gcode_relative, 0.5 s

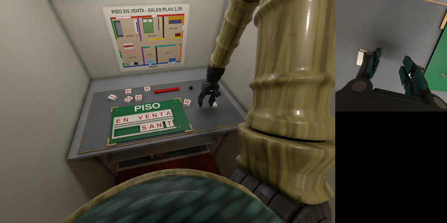R 557 -501 74, 0 1 -100, 35 93 1, 57. Head -25 48. Camera 121 -34 648, 61 -28 -74, -42 -91 0

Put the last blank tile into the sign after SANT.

G91 G1 X6.7 Y-77.7 Z-26.0 A-0.2 B0.0 C-1.9 S56.7
